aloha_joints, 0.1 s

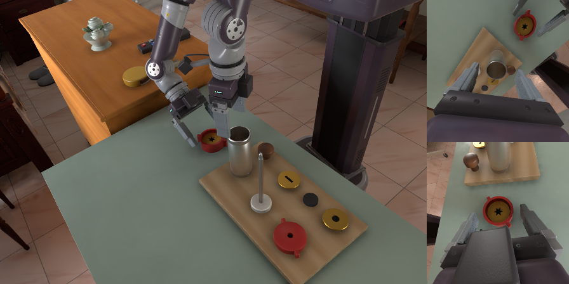R joints -11 95 7 47 -116 -59 38, 488 67 816, -19 74 -64, 97 24 -1, 94. L joints 3 47 10 97 1 26 123, 482 209 967, 1 0 -100, -80 -59 0, 79. Torso joints 829. Base. Camera 739 698 1452, -27 -65 -71, -87 48 -11
[0.050, 0.820, 0.168, 1.697, 0.011, 0.446, 2.146, 0.84, -0.188, 1.650, 0.130, 0.812, -2.025, -1.022, 0.669, 1.00, 0.829, 0.000, 0.000, 0.000]

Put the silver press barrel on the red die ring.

[0.082, 0.800, 0.181, 1.725, 0.015, 0.426, 2.183, 0.84, -0.209, 1.696, 0.113, 0.772, -2.018, -1.017, 0.688, 0.81, 0.829, 0.000, 0.000, 0.000]
